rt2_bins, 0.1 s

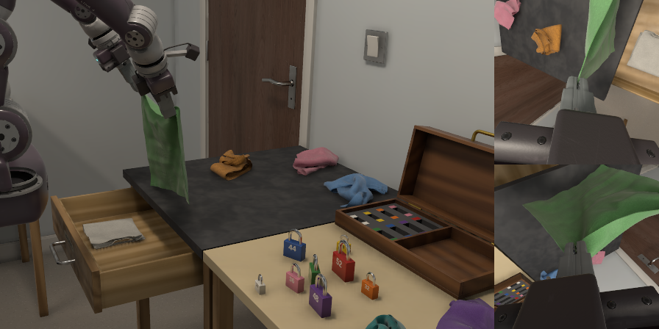R 410 -118 1085, 38 39 -84, -5 91 40, 3. L 411 108 1101, 51 -3 -86, -86 -1 -51, 2. Base. Camera -10 -1277 1363, 45 84 -31, 88 -47 2

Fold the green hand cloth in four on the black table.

0 122 128 120 127 130 130 243 123 128 126 129 128 128 245 128 128 128
